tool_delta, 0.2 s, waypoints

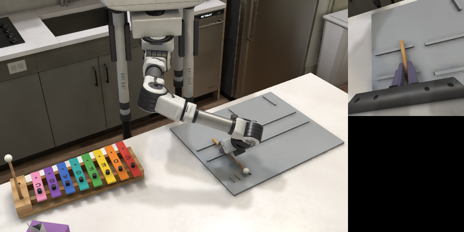R 192 1015 1178, -32 78 54, 86 0 51, 10. Base. Camera 1041, 0 59 81, 100 0 0

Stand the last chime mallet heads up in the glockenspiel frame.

R510499489501500500490 B500500500
